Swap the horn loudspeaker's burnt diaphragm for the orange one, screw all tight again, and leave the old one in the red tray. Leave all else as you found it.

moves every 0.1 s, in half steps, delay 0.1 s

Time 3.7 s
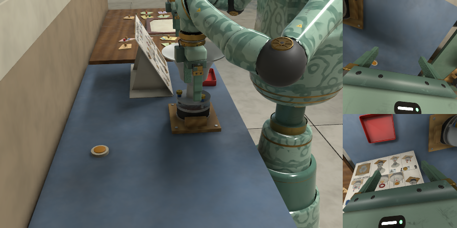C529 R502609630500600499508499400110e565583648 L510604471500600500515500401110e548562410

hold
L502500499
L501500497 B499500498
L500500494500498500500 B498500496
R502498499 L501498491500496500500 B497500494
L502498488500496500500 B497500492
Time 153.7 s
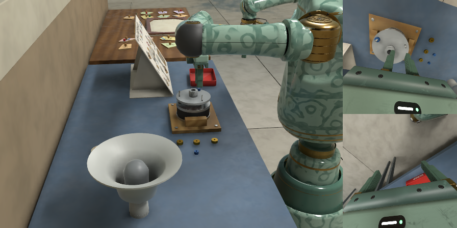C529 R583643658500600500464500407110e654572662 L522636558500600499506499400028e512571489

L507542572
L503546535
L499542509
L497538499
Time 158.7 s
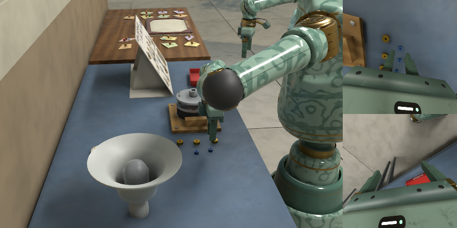C529 R583643658500600500464500407110e654572662 L529654502500600500506500400028e524582431

L493388546
L486412572
L480446601
L476476617499500498500
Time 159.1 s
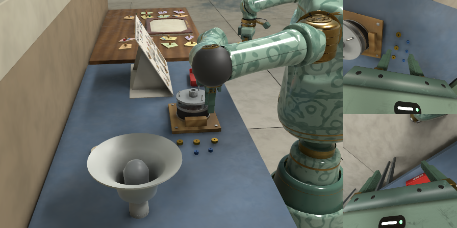C529 R583643658500600500464500407110e654572662 L526636516500600500506500400046e516572444

L475492626
L473498627
L474500629
L476510619
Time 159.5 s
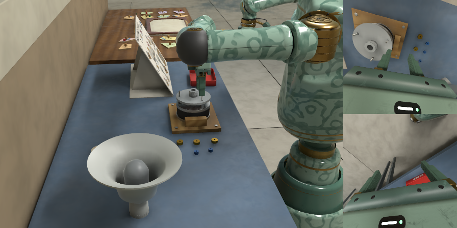C529 R583643658500600500464500407110e654572662 L520636542500600499506499400046e510571471

L479528605
L484542573
L493546535
L497542508
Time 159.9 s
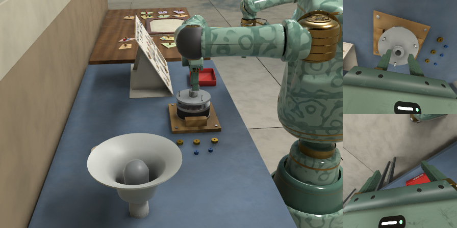C529 R583643658500600500464500407110e654572662 L517643558500600499506499400046e511576486

L499538498
L499528498
hold
L500502500500500500460
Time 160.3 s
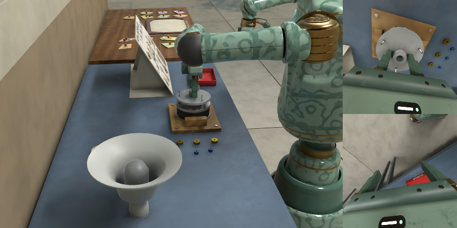C529 R583643658500600500464500407110e654572662 L517648558500600500506500400046e512580487

L500500500500500500460
L500500500500500500468
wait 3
L502482499
L502464499
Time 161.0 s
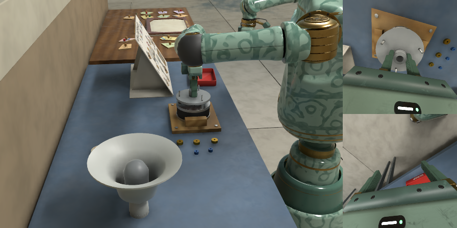C529 R583643658500600500464500407110e654572662 L517648558500600500506500400033e512579487

L500444500
L500434496
L502434478
L502442452
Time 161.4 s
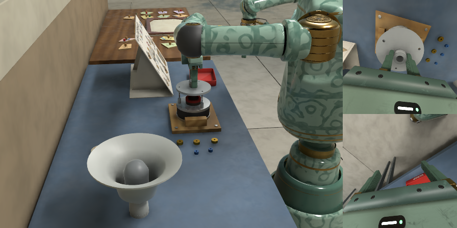C529 R583643658500600500464500407110e654572662 L517635557500600500506500400033e511571484

L503462415
L502480387e500494386
L503494372500500500500
L502498370
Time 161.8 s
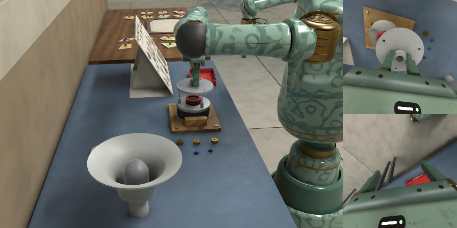C529 R583643658500600500464500407110e654572662 L517630536500600501506501400033e511568463

L502500370
L505500371
L504500369
L504500369
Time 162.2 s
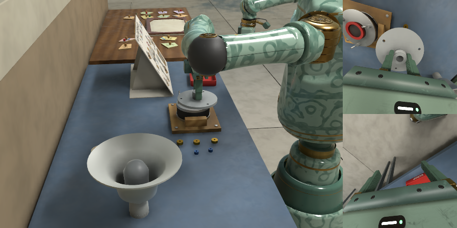C529 R583643658500600500464500407110e655572662 L518630509500600501506501400033e520569436

L504500369
L503504374
L503524383
L502550398
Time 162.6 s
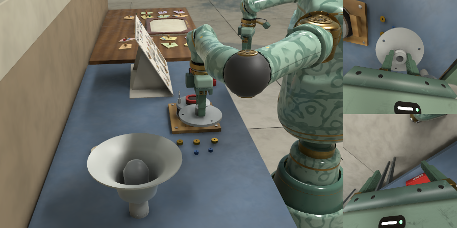C529 R583643658500600500464500407110e655572662 L518632484500600501506501400033e539571414

L501582422
L501604448
L501614470
L500608483
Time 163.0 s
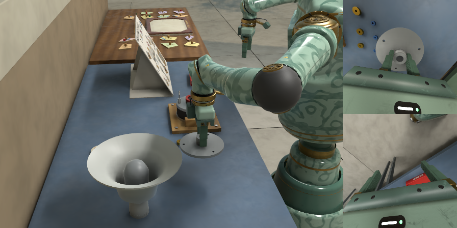C529 R583643658500600500464500407110e655572662 L518652472500600500506500400033e547575408

L501584493
L501558497
L500538500
L501528502
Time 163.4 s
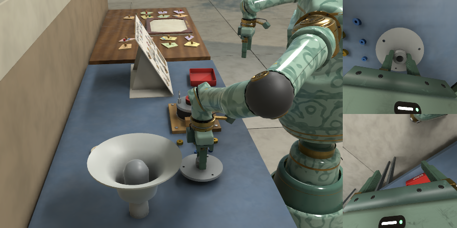C529 R583643658500600500464500407110e654572662 L518667471500600500506500400033e544579411

L502524499
L502520499
L500510500
L500502500
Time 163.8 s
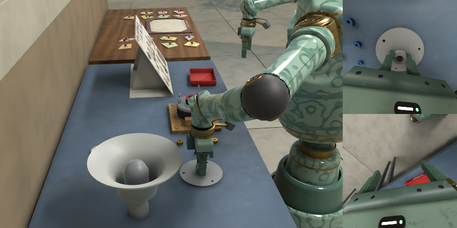C529 R583643658500600500464500407110e654572662 L518671471500600500506500400033e543580412

hold
hold
L500502500500500500513
hold
hold
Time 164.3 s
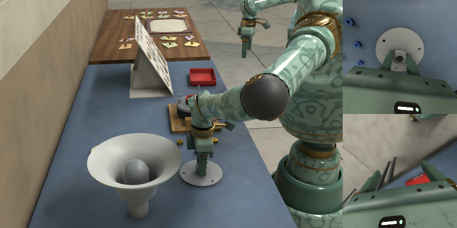C529 R583643658500600500464500407110e654572662 L518671471500600500506500400046e543581412

hold
L502490499
L502474499
L500452500
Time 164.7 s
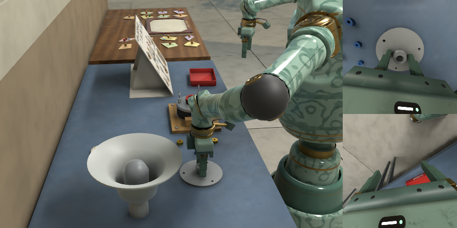C529 R583643658500600500464500407110e654572662 L518669471500600500506500400046e543580411

L501430502
L500408506
L502390516
L502388538500500500530
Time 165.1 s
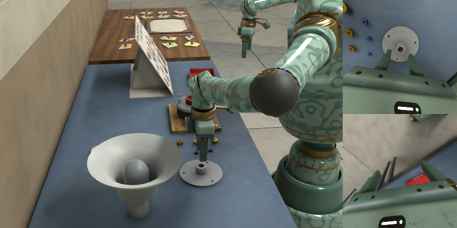C529 R583643658500600500464500407110e654572662 L518651472500600500506500400046e547575408

L500400565e454476531
L498430591e423480556
L498464613e404490583
L500490625
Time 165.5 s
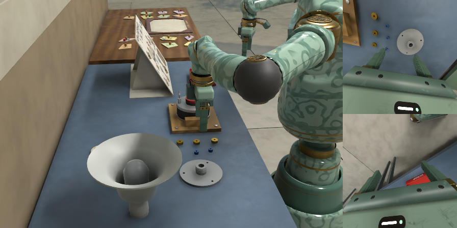C529 R583643658500600500464500407110e654572662 L518636490500600500506500400076e533572419

L500498629
L500500629
L498500630502500499500
L498500630
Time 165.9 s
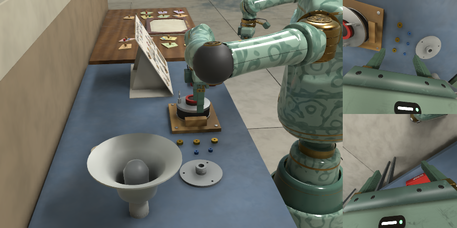C529 R583643658500600500464500407110e654572662 L518636516500600499506499400076e516571444

L498500630
L498500630
L498500630
L501512620
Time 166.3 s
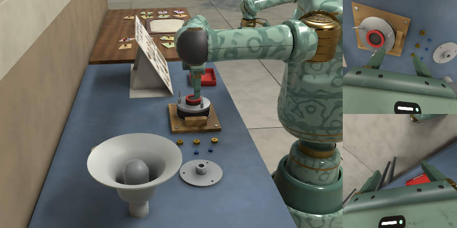C529 R583643658500600500464500407110e654572662 L517636543500600499506499400076e510571471

L500530601
L499542567
L499546530
L499544507
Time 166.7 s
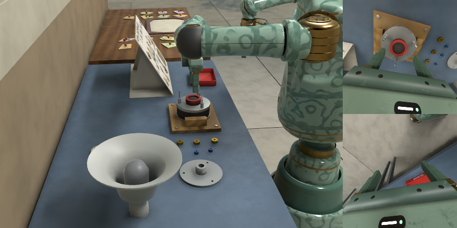C529 R583643658500600500464500407110e654572662 L517643558500600499506499400076e511576486

L498542501
L500540500
L499536498
L499526498
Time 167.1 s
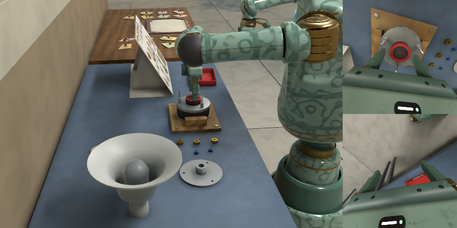C529 R583643658500600500464500407110e654572662 L517652558500600500506500400076e512581487

hold
L502502499500500500478
hold
hold
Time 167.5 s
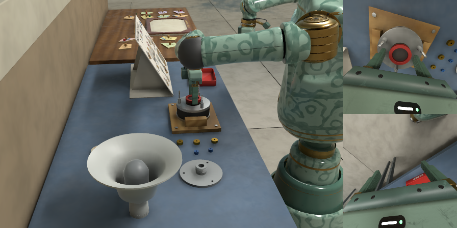C529 R583643658500600500464500407110e654571662 L517653558500600500506500400058e512582487

hold
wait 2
R497484493502498499500 L500482500
R489470483502496499500 L500462500e497484497
R471466454500492500500 L502444499
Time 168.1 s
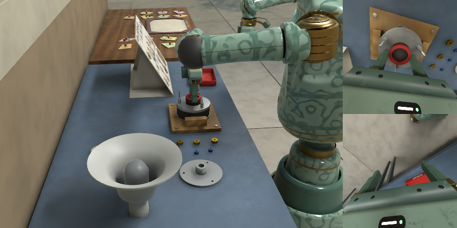C529 R582640657500600501465501406110e654572662 L517649558500600500506500400058e512581487

R453472424500490500465 L501434497
R439484406500488500500 L496432489
R431494398500488500500 L487436473
R430498394500488500500 L471454438
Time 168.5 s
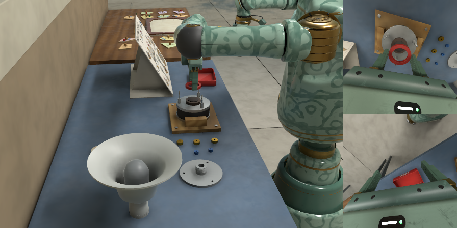C529 R571636639500600500473500404110e638588663 L516636556500600500506500400058e511572483

R430498394500488500500 L455474404
R430500394500488500500e379546473 L446490386
R430500394498488501500e379536462 L444496382
R431500396498488501500e381524455 L444500382
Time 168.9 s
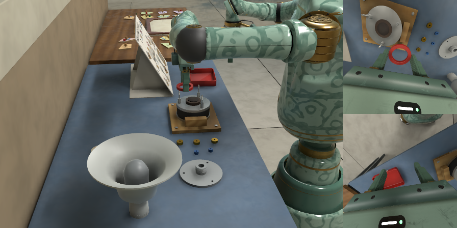C529 R555636616501600501482501402075e613598658 L505633534500600501506501400058e511570462

R433500396498490501500e385516449 L444502382
R432500394498490501500e389510439 L444500380
R430498394498488501500e395508430 L444502382
R431498396499488503500e402506423 L450516391
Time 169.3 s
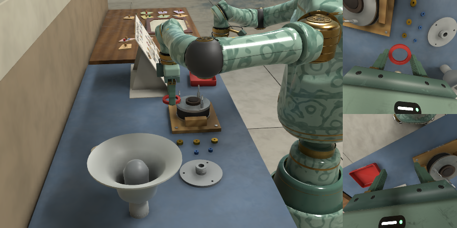C529 R541636594501600500490501401075e589600645 L493633510500600500506500400058e518572441

R431500396499488503500e412506414 L454540402
R429500397499488503500e419504405 L464574426
R431502396498488501500e428506400 L475604448
R432510400498488501500e441514394 L486620469
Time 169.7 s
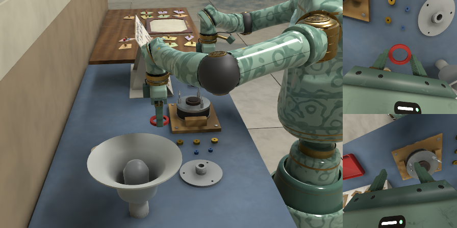C529 R526636572501600501499501400075e571600626 L486647493501600500506500400058e523578433

R438518409498488501500e457520397 L491616484
R460528436499490503500 L497590497
R479532470499494503500 L501564502
R493522492 L501542504
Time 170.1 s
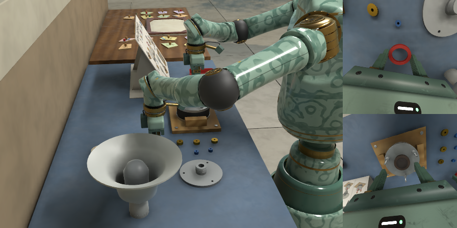C529 R517641558501600501506501400075e565604609 L484667491501600500506500400058e523587435

L503532501
L501524502
R503500501 L503522501
L501512502
